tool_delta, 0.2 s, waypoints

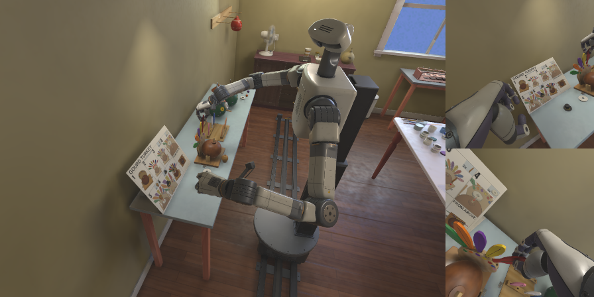R -93 770 1238, -1 99 14, -97 -5 24, 0, tips 15 38 124, 24 53 125, 6 53 125, -10 42 56, -22 41 51. L -30 682 618, -15 88 44, 86 34 -38, 13, tips 17 -27 106, 18 -66 108, 7 -44 74, -10 -41 66, -21 -39 60. Base. Camera 1708, 2 63 78, 100 -4 0

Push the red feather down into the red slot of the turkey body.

R505499509500500500500t502515494i498493497m499492496r499501499l500501500 L500499501500500500501t500501501m500500500r500500499l499500499 B500501500
